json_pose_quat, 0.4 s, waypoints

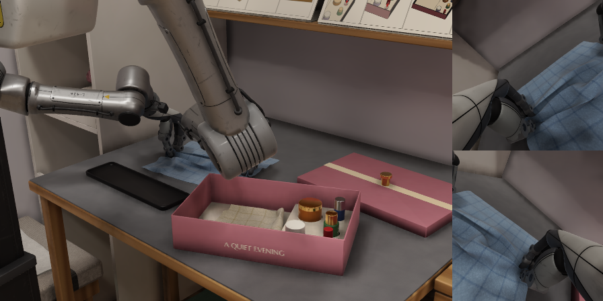R 564 -108 16, 1 0 -100, 100 -1 1, 0, tips 18 45 132, 26 58 135, 7 56 133, -11 47 60. L 568 117 15, 1 0 -100, -100 2 -1, 0, tips 17 -43 133, 25 -57 135, 6 -56 134, -11 -46 60. Base. Camera -557 -818 595, 77 52 -37, 55 -83 -3
{"right": {"position": [0.564, -0.108, 0.016], "rotation": [0.003, 0.711, 0.703, 0.002], "gripper": 0.000, "thumb": [0.018, 0.045, 0.132], "index": [0.026, 0.058, 0.135], "middle": [0.007, 0.056, 0.133], "ring": [-0.011, 0.047, 0.060]}, "left": {"position": [0.568, 0.117, 0.015], "rotation": [0.002, -0.701, 0.713, -0.003], "gripper": 0.000, "thumb": [0.017, -0.043, 0.133], "index": [0.025, -0.057, 0.135], "middle": [0.006, -0.056, 0.134], "ring": [-0.011, -0.046, 0.060]}, "base": [0.000, 0.000, 0.000]}

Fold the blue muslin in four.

{"right": {"position": [0.561, -0.108, 0.057], "thumb": [0.018, 0.050, 0.130], "index": [0.024, 0.052, 0.132], "middle": [0.006, 0.054, 0.132], "ring": [-0.011, 0.047, 0.061]}, "left": {"position": [0.565, 0.118, 0.056], "thumb": [0.017, -0.049, 0.130], "index": [0.024, -0.051, 0.132], "middle": [0.006, -0.053, 0.133]}}
